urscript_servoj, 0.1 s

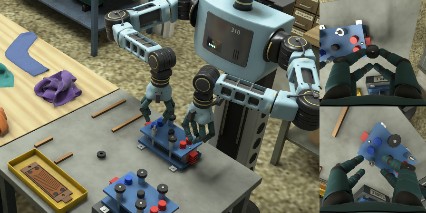R joints 80 23 -82 103 -98 96 130, 418 -28 138, -1 0 -100, -63 78 1, 38, tips 18 -27 131, 19 27 131, -19 27 131, -19 -27 131. L joints 82 46 -83 117 -94 93 154, 410 139 143, 0 0 -100, 12 99 0, 23, tips 19 19 131, 19 -20 131, -19 -7 127, -19 9 127. Torso joints 745. Base. Camera 1441 819 1125, -63 -52 -58, -68 73 9
servoj([1.3894, 0.4101, -1.4232, 1.7993, -1.7097, 1.6793, 2.2621]) # right
rq_move(168) # right
set_thumb([0.018, -0.027, 0.131]) # right
set_index([0.019, 0.027, 0.131]) # right
set_middle([-0.019, 0.027, 0.131]) # right
set_ring([-0.019, -0.027, 0.131]) # right
servoj([1.4388, 0.8087, -1.4557, 2.0468, -1.6479, 1.6311, 2.6801]) # left
rq_move(203) # left
set_thumb([0.019, 0.019, 0.131]) # left
set_index([0.019, -0.020, 0.131]) # left
set_middle([-0.019, -0.007, 0.127]) # left
set_ring([-0.019, 0.009, 0.127]) # left
set_torso([0.745])
set_base([0.000, 0.000, 0.0000])

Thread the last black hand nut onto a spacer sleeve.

servoj([1.4244, 0.4015, -1.4392, 1.5979, -1.7050, 1.6449, 1.5324]) # right
set_thumb([0.019, -0.028, 0.131]) # right
set_ring([-0.019, -0.026, 0.131]) # right
servoj([1.4313, 0.6434, -1.4698, 2.0839, -1.6638, 1.6420, 2.8115]) # left
rq_move(237) # left
set_thumb([0.019, 0.011, 0.128]) # left
set_index([0.019, -0.005, 0.126]) # left
set_middle([-0.019, -0.006, 0.126]) # left
set_ring([-0.019, 0.008, 0.127]) # left
